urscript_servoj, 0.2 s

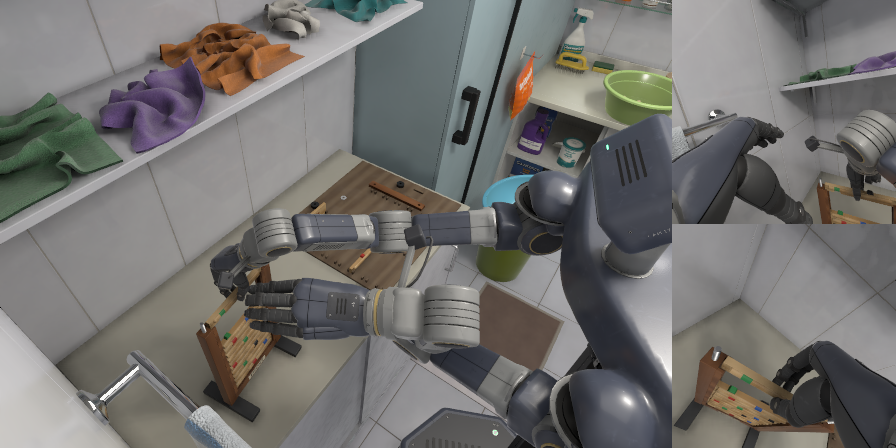R joints -8 84 -42 45 19 -94 54, 680 -10 1116, -1 6 -100, 94 -34 -3, 10, tips 15 33 125, 24 57 126, 6 58 125, -10 43 56, -22 42 51. L joints -38 76 24 118 -33 -104 2, 511 125 1321, 62 -34 -71, -78 -34 -52, 96, tips 15 12 123, 21 -106 124, 4 -106 125, -13 -107 122, -28 -104 102. Torso joints 609. Base. Camera 379 486 1852, 13 -70 -70, -98 -18 0
servoj([-0.1473, 1.4638, -0.7366, 0.7825, 0.3380, -1.6399, 0.9364]) # right
rq_move(229) # right
set_thumb([0.015, 0.033, 0.125]) # right
set_index([0.024, 0.057, 0.126]) # right
set_middle([0.006, 0.058, 0.125]) # right
set_ring([-0.010, 0.043, 0.056]) # right
set_little([-0.022, 0.042, 0.051]) # right
servoj([-0.6680, 1.3265, 0.4235, 2.0572, -0.5689, -1.8074, 0.0372]) # left
rq_move(0) # left
set_thumb([0.015, 0.012, 0.123]) # left
set_index([0.021, -0.106, 0.124]) # left
set_middle([0.004, -0.106, 0.125]) # left
set_ring([-0.013, -0.107, 0.122]) # left
set_little([-0.028, -0.104, 0.102]) # left
set_torso([0.609])
set_base([0.000, 0.000, 0.0000])

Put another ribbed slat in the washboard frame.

servoj([-0.1567, 1.4347, -0.7539, 0.7727, 0.3181, -1.6218, 0.9420]) # right
rq_move(255) # right
set_thumb([0.017, 0.046, 0.121]) # right
set_index([0.022, 0.048, 0.123]) # right
set_middle([0.006, 0.053, 0.124]) # right
set_ring([-0.011, 0.043, 0.056]) # right
set_little([-0.021, 0.041, 0.052]) # right
set_base([0.000, 0.000, -0.0002])
